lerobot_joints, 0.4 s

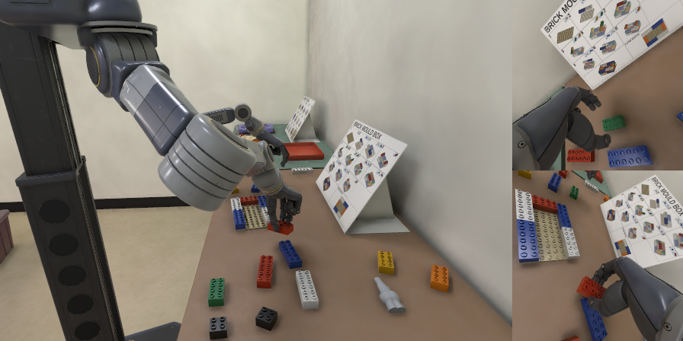R joints 69 65 -122 110 31 -42 34, 407 -169 67, -1 -6 -100, 85 53 -4, 25, tips 15 26 124, 24 66 125, 7 67 125, -10 42 56, -22 41 51. L joints 52 41 -68 85 38 -63 -1, 563 220 107, 0 0 -100, -95 32 0, 58, tips 15 -10 124, 23 -83 125, 6 -83 125, -10 -40 66, -21 -39 59. Torso joints 639. Base. Camera 97 -820 465, 33 89 -32, 93 -36 -3
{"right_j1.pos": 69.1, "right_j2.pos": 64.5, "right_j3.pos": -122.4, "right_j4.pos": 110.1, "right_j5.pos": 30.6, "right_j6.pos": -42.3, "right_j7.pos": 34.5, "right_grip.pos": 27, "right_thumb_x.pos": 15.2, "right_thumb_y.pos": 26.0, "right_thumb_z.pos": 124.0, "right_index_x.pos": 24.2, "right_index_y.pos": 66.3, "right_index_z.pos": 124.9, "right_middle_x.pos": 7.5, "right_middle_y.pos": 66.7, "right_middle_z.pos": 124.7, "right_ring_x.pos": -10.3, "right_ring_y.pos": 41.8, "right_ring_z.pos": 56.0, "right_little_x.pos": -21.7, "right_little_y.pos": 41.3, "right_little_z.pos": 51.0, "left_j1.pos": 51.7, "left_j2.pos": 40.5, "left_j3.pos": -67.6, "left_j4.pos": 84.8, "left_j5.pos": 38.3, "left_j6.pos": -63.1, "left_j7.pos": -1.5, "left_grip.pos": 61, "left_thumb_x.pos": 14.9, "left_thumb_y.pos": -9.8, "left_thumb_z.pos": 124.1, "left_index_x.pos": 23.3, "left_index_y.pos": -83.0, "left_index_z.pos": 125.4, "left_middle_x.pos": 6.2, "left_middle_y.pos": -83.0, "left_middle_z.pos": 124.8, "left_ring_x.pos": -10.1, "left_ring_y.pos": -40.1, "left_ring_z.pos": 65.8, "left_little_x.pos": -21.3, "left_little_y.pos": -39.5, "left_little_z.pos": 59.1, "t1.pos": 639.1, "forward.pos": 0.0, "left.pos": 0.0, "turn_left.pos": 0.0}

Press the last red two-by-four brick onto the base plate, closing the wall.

{"right_j1.pos": 57.3, "right_j2.pos": 70.5, "right_j3.pos": -124.0, "right_j4.pos": 108.6, "right_j5.pos": 39.4, "right_j6.pos": -35.2, "right_j7.pos": 25.4, "right_grip.pos": 11, "right_thumb_x.pos": 20.2, "right_thumb_y.pos": 60.0, "right_thumb_z.pos": 111.1, "right_index_x.pos": 21.7, "right_index_y.pos": 49.8, "right_index_z.pos": 119.2, "right_middle_x.pos": 6.0, "right_middle_y.pos": 49.8, "right_middle_z.pos": 117.8, "right_ring_x.pos": -10.5, "right_ring_y.pos": 42.0, "right_ring_z.pos": 55.8, "right_little_x.pos": -21.3, "right_little_y.pos": 41.3, "right_little_z.pos": 50.9, "left_j1.pos": 51.7, "left_j2.pos": 40.7, "left_j3.pos": -67.5, "left_j4.pos": 84.9, "left_j5.pos": 38.4, "left_j6.pos": -63.3, "left_j7.pos": -1.4, "left_grip.pos": 60, "left_thumb_x.pos": 15.0, "left_thumb_y.pos": -9.9, "left_thumb_z.pos": 124.1, "left_index_x.pos": 23.2, "left_index_y.pos": -82.8, "left_index_z.pos": 125.3, "left_middle_x.pos": 6.2, "left_middle_y.pos": -83.0, "left_middle_z.pos": 124.8, "left_ring_x.pos": -10.1, "left_ring_y.pos": -40.0, "left_ring_z.pos": 65.8, "left_little_x.pos": -21.6, "left_little_y.pos": -39.7, "left_little_z.pos": 58.3, "t1.pos": 637.7, "forward.pos": 0.0, "left.pos": 0.1, "turn_left.pos": 0.0}
